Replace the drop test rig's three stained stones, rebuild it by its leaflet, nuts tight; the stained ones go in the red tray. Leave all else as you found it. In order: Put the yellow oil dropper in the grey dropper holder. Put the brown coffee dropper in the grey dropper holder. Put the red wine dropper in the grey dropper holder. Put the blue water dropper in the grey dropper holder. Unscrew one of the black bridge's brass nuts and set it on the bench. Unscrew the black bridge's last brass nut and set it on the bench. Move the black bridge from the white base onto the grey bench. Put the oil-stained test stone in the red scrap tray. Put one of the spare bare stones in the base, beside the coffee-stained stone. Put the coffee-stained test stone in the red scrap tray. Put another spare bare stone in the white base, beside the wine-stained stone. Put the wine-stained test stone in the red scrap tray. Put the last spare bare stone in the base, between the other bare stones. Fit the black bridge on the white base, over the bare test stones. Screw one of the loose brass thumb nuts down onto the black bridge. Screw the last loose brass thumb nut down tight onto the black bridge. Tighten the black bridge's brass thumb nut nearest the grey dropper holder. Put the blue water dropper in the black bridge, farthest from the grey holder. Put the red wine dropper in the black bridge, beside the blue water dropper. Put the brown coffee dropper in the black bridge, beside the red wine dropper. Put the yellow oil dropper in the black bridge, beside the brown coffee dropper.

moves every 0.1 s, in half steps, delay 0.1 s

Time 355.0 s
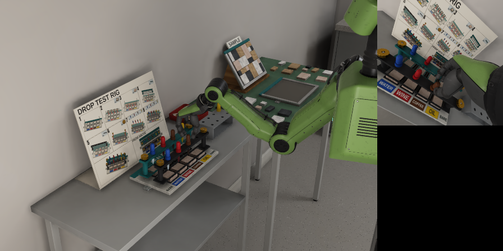C528 R499713627500600500416500554025t515527624i524566625m506566625r490540566e580704598

R523454557500524500500
R533488580500534500500
R539510590500538500500
R539512594500538500500
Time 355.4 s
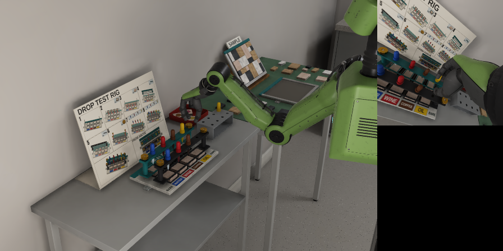C528 R503703637500600500425500566025t515527624i524566625m506566625r490540566e579699606

R539512594500538500500
R539510596500538500500
R541512596500538500500
R542512601500536500500
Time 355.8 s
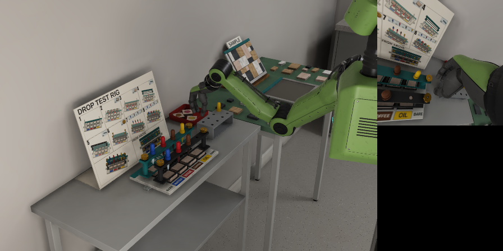C528 R510706656500600500446500584025t515527624i524566625m506566625r490540566e584696616

R544512601502536500500
R544510601502534500500
R544510603502532500500
R544510603500530500500
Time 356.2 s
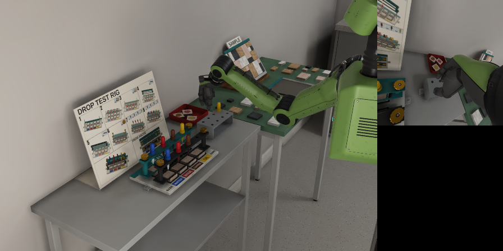C528 R519709676500600500469500595025t515527624i524566625m506566625r490540566e589691625

R544512601500528500500
R542512601500524500500
R542512601502518500500
R543518597502512500500
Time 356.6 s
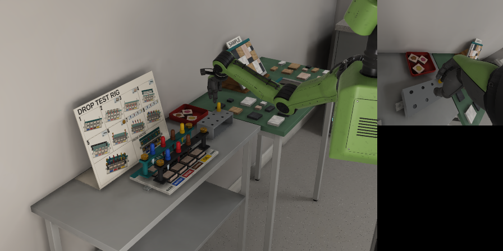C528 R527711697500600499489501599025t515527624i524566625m506566625r490540566e590683633

R530544568
R516568535502498500500
R505576510502494500500
R502564500502494500500
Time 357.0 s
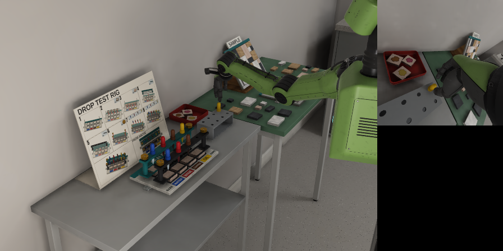C528 R533719712500600499494501600025t515527624i524566625m506566625r490540566e589677636

R500538498
R500514498
hold
hold
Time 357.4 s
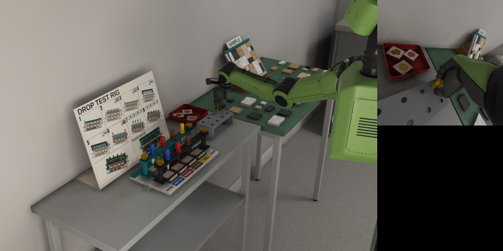C528 R534728712500600500491500600025t515527624i524566625m506566625r490540566e589679635

Rt500504500i500496500m500496500
Rt500505500i500495500m500495500
Ri500495500m500495500
Rt500504500i500495500m500495500
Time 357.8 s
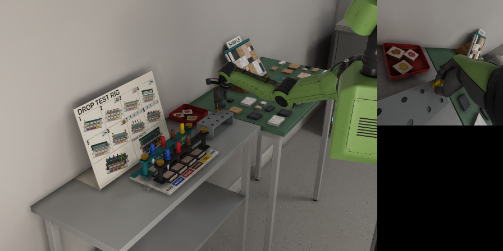C528 R534728712500600500491500600017t515531624i524562625m506562625r490540566e589679635

Rt500504500i500495500m500495500
Rt500504500i500494500m500495500
Rt500499500i499498500m500495500
Rt500502499i499498499m500499499
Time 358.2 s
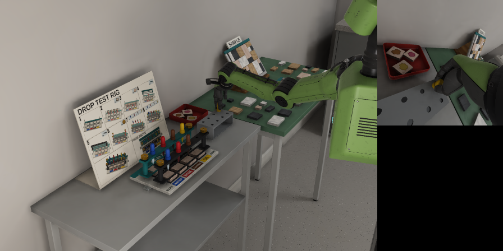C528 R534728712500600500491500600009t515533625i525558626m506557626r490540566e589679635

Rt501508498i499497499m500499499r500500499
Rt502513496i499495498m500498498r500500497
Rm500496498
Rt501510497i499494498m500495498r500500497
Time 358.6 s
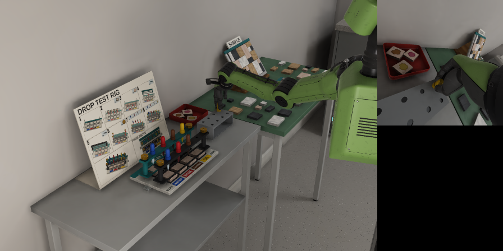C528 R534728712500600500491500600007t515535624i524558626m506557625r490540564e589679635

Ri499493498r500500497
hold
Rt501510497r500500497
R500494500
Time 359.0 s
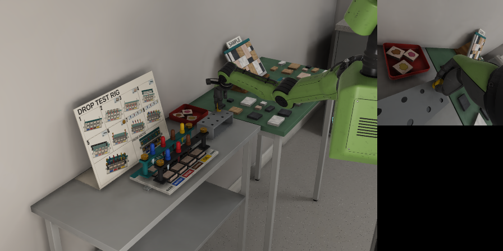C528 R534728712500600500491500600007t515535624i524557626m506556625r490540560e589679635

R500470500500502500500t501511497r500501497
R500440500500504500500
R498420500500506500500
R496416492t502511497r500501499
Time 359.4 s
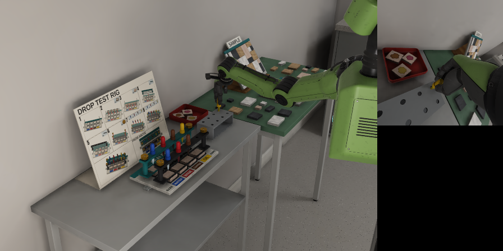C528 R534720712500600500493500600007t514535624i525557626m506556625r490541557e590678636

R486430463
R476452429500496500500
R467472404500490500500i498493497r500501499
R464480396498484500500
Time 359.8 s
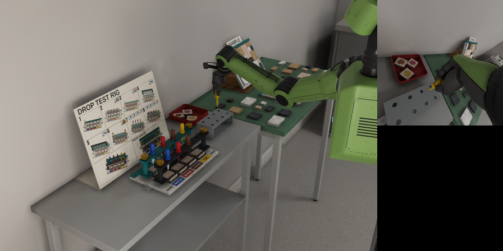C528 R530708703500600501492499600007t515535624i525558626m506556625r490542556e590679636

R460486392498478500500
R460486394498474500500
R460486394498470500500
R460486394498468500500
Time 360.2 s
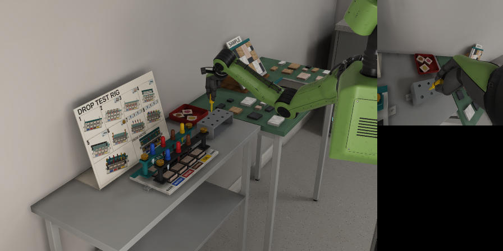C528 R523704681500600501477499597007t515535624i524558625m506556625r490543556e590687630

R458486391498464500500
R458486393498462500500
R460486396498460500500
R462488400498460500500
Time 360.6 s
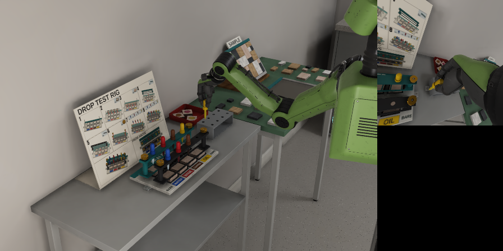C528 R515701660500600501454499589007t515535624i524558625m506556625r490543556e587693621

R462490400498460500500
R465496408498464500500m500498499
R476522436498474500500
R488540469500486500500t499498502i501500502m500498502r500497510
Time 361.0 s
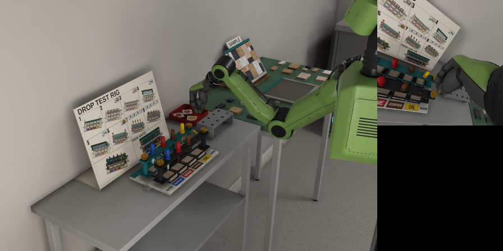C528 R508700641500600500432500574000t516543622i523553624m506552624r490543556e581697611

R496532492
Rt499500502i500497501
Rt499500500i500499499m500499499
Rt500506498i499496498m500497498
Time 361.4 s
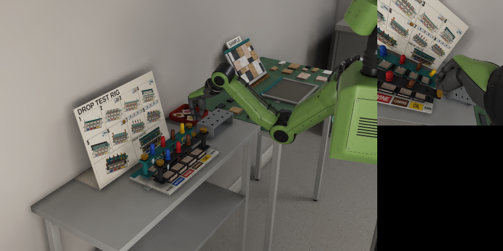C528 R508705640500600500429500571000t515541625i524552626m506551626r490540565e583700608

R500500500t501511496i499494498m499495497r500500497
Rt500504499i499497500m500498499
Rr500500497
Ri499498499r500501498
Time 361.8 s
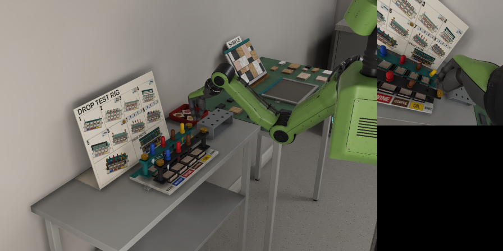C528 R508705639500600500430500571000t515542624i524551626m506550625r490540563e583700608

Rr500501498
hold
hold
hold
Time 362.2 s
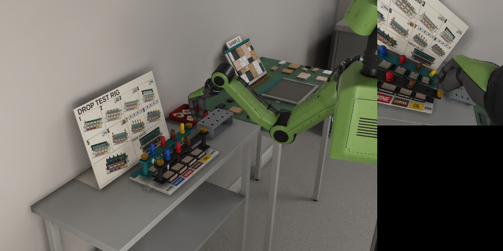C528 R508705639500600500430500571000t515541624i523550625m507550625r490541561e583700608

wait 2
Rt500501500i500504501m499497498
Rt499485503i502519504m498490488r500500501
Rt500472503i497538503m499487470r500500502
Rt498458500i494545498m500494458r500499504
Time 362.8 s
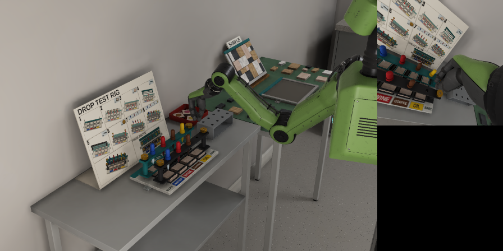C528 R508705639500600500430500571000t515538625i524557627m506547621r490541561e583700608

Rt501468498i492533495m501502468r500499504
Rt501474495i494517495m501506482r500500503
hold
Rr500500501
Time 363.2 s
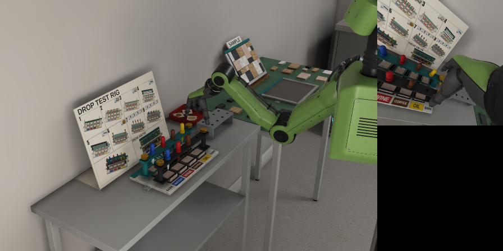C528 R508705639500600500430500571062t515495625i517603625m506542577r490540565e583700608

hold
hold
B502500507
B507500521
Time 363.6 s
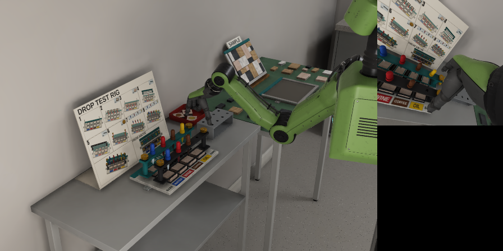C528 R508705639500600500430500571070t515488623i515602625m506543574r490540566e583700608

R498500498 B512500538
B517501552
R494502498 B520501563
R496500498 B522501570
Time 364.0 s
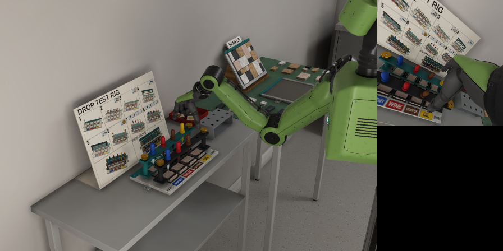C528 R493705628500600500423500564070t515488623i515602625m506543574r490540566e571701604

R498500498500498500500 B523501572
B523501572
B521501567
R500500500500500500500 B518501557
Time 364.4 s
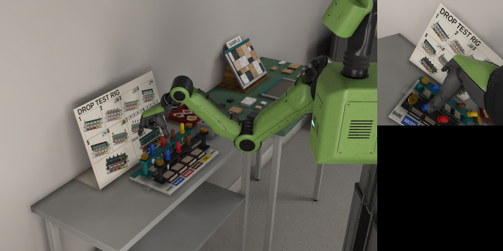C528 R465705600500600500411500546070t515488623i515602625m506543574r490540566e546700593

B514501544
B509500528
R504498502 B503500512
R506498504
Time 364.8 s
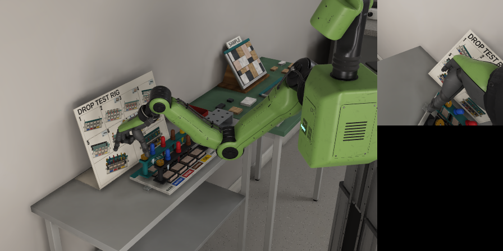C528 R450705579500600500406500534070t515488623i515603625m506543574r490540566e532700583

hold
hold
R498500498500500500500
hold
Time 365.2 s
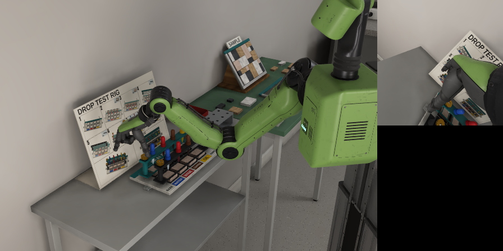C528 R451705580500600501406499534071t515488623i515603625m506543574r490540566e532701583

hold
hold
hold
hold
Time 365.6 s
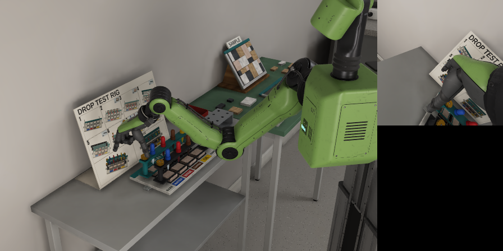C528 R451705579500600501406499534071t515488623i515603625m506543574r490540566e532701583

hold
hold
hold
hold
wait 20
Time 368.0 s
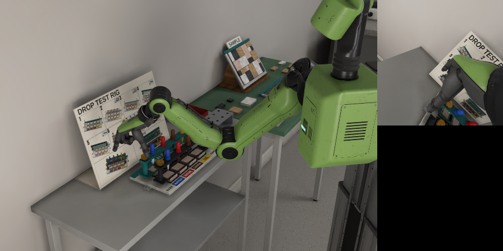C528 R451705579500600501406499534071t515488623i515604624m506543574r490540566e532701583

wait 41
R507502522505500512500t500504501i500498500
R511502545513500523500t500516502i500490501
R518498563516500531500t500517501i500488500
R520490567518500533500t500513500i500491499
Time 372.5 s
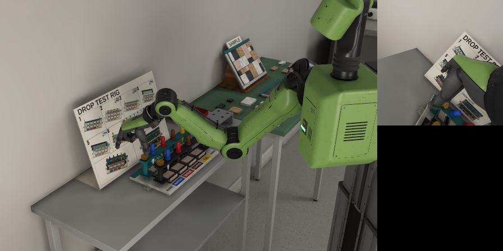C528 R452705585489599506407488534057t515498624i515595626m506543574r490540566e536703587

R520482569518500535500t500511500i500490500
R520476571518500535500t500515500i500487500
R521474579520498535500t500514500i500487500
R521474587520494533500t500511500i500488500
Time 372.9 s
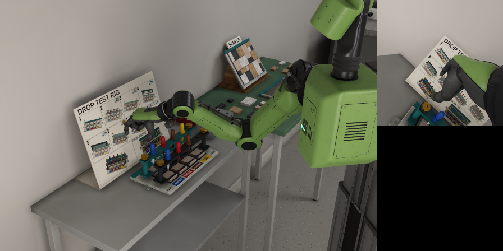C528 R455701600466592519413461530032t515515624i515580625m506543574r490540566e551704604

R519486593518488529500t500508500i500490500
R515498595515482523500t500501500i500496500m500500499r500500499
R509512591511476513500t500499500i500497500m500501500r499500500
R503520580508472502500t500501500i500498500r499500500
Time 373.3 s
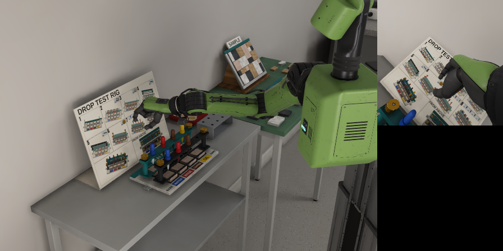C528 R458698619447581525420443516019t515523624i516571625m506543574r490540566e568689631

R502524566506468494500t500506499i500493499m500500499r500500499
R503522552505464490500t500501500i500498500m500499500r501500500
R506520540503464486500t500505499i500495499m500500499r501500499
R510520533503466484500t500500501i499502500m500500501r500500501
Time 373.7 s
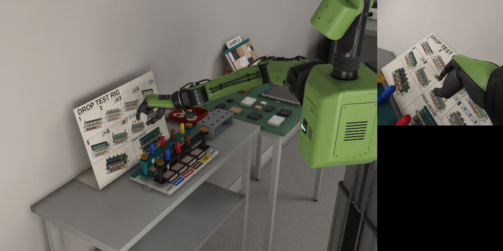C528 R458703632445582516416445495014t515526624i516566625m506543574r490540565e574662646

R507512518503478488500
Rt500498500
hold
hold
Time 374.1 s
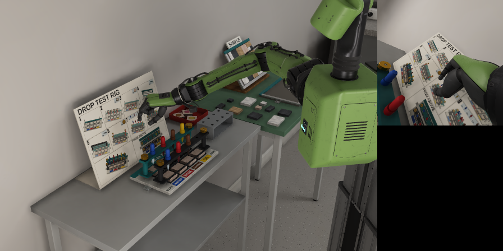C528 R460706635449585510415451483015t515526624i515568625m506543574r490540566e572649649

hold
R507510510500490494500
R515520525501480488500
R527534546501474482500
R539542560503476480500
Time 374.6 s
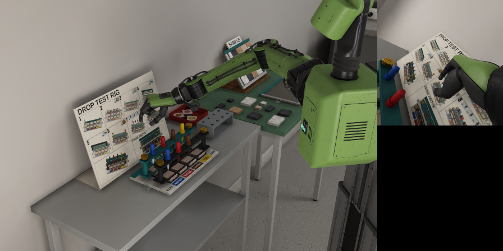C528 R461708637452587507414454477015t515525624i515568625m506543574r490540566e571646649

R546544569503480482500
R550540569501486484500
R554540569501490486500
R556538569503494488500
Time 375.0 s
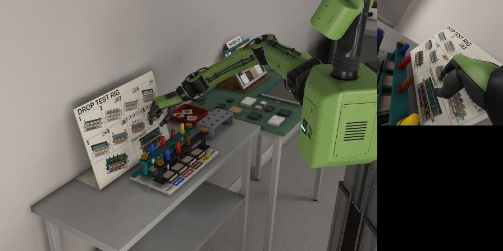C528 R470716650462593502413465464015t515525624i515568625m506543574r490540566e570643649

R558538567503496488500
R562536564503498488500
R565536562503500488500
R567536558505500488500
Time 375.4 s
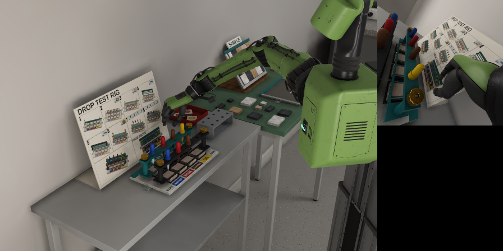C528 R483724664470595502412473461015t515525624i515568625m506543574r490540566e572645649

R567538550505502486500
R566542540507502486500
R547544523513502491500
R524542507514504497500
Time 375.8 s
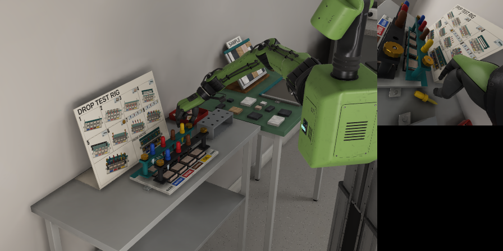C528 R497732675478597505410482461015t515525624i515568625m506543574r490540566e574647649

R508526498510504501500
hold
R498500500502500500500
hold
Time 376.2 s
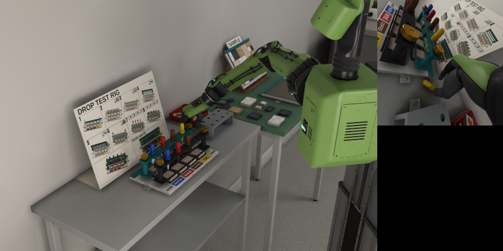C528 R500738676479597512409485461015t515525624i515568625m506543574r490540566e577650649

hold
hold
R500510496504502502500
R498520496508504502500
R500526496510508505500
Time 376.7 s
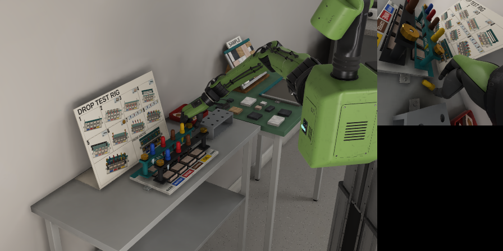C528 R500739676479597514409485461015t515525624i515568625m506543574r490540566e577650649

R500524498512508505500
R500520498510506505500
R500516498508504504500
R500510498
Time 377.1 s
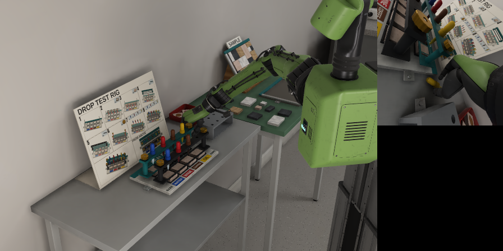C528 R500743676477595522408485465015t515525624i515568625m506543574r490540566e580654649

R500506498502502502500
hold
R500502500
hold
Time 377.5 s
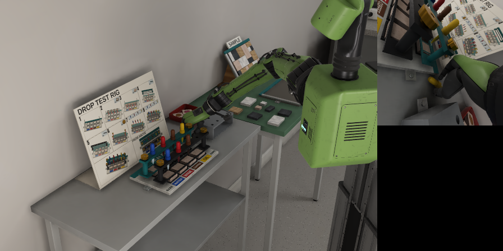C528 R500745676476594524407485466015t515525624i515568625m506543574r490540566e581656648

Rt500501501
Rt500504500i500497500
Rt500505500i500496500
Rt501505500i500496500
Rt501504500i500496500
Rt501504500i500496500
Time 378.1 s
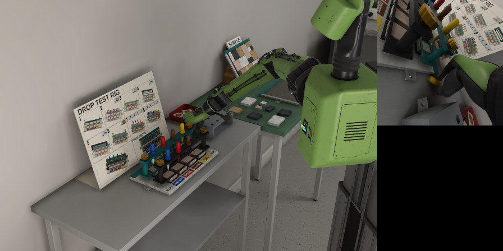C528 R500745676476594524407485466008t514530624i515564625m506543574r490540566e581656648

Rt501504500i501496500
Rt501501500i500498500
Rt501505498i501494498m500500498r500500498
Rt501506498i501493498m500500497r500500497
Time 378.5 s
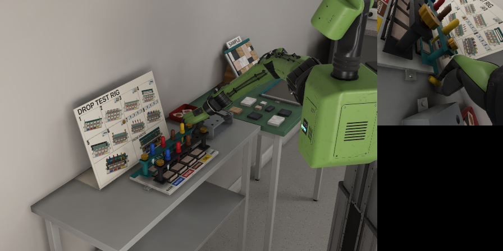C528 R500745676476594524407485466006t514532624i515563626m506543574r490540566e581656648

Rt501508498i501492498m500500497r500500497
Rt501506499i500495499m500500497r500500497
Rt501505499i500496499m500500497r500500497
Rm500500497r500501498
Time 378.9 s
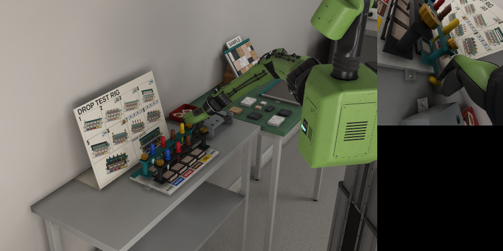C528 R500745676475594524407484466005t514532624i515562626m506544570r490540562e581656648

Rt501504499
R500498500
R500494500498498498500
R500484502494494496500
R500474502492490496500
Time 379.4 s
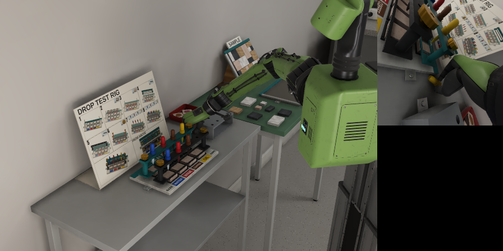C528 R500745676476594523407485466006t515532624i515562626m506544568r490541561e581655649

R498462502488488493500
R498452502482486491500
R498442504478488491500
R500436504475490491500
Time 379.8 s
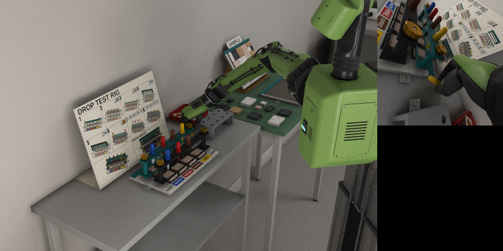C528 R499738676479597513410486459006t515532624i515562626m506544568r490541561e576649649

R500434504473496490500
R500436504475502491500
R500450504478504491500t500506499i501494499r500500499
R500464502484504493500i501493498m500500499
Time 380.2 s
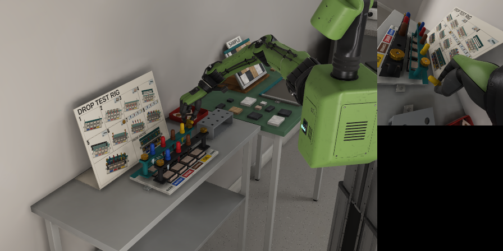C528 R499725676485599495410484459006t515532624i515562626m506544568r490541561e571643649

R500482500t500505499i501495499
hold
hold
Rm500500501r500500501 B500500499
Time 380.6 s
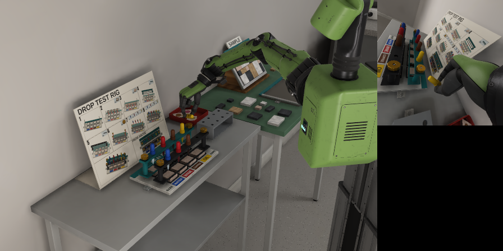C528 R499720676488599488409484462006t515532625i516562626m506544567r490541560e569642649

B496500492
B490500478
R504498502 B483501461
B477501446
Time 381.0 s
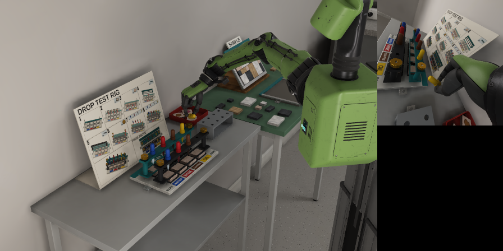C528 R504720679488599489408484464006t515532625i516562626m506544568r490541561e574642650

R510498503 B472502436
R506498500 B469502429
B467502425
R500498498500502500500 B467502425
